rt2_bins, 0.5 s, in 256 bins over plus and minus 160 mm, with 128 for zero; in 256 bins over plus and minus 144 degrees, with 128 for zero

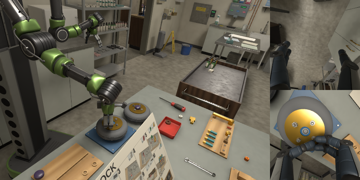R 610 -246 79, 3 -2 -100, 44 -90 3, 0, tips 0 -9 129, 12 9 130, -12 3 128. L 166 550 194, 4 13 -99, -98 17 -1, 126, tips 0 75 145, 12 -74 147, -12 -74 147. Base. Camera 816 -837 648, -14 85 -50, 97 23 12

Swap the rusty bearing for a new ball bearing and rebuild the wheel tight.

0 128 133 128 128 129 74 255 128 128 128 128 128 128 128 128 128 128 128 128 128 128 128 0 128 128 128 128 128 128 128 128 128 128 128 128
